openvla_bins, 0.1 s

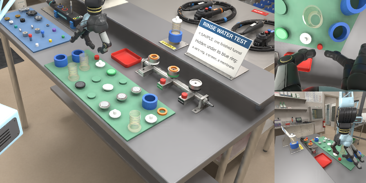R -183 -187 1427, -4 79 61, -77 -41 49, 24, tips 0 -25 158, 30 125 157, 0 22 161, -30 123 159. Camera 1626, 4 -80 -60

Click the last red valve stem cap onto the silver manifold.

128 129 129 128 128 128 40 128 128 128 128 128 128 128 128 128 128 128 128
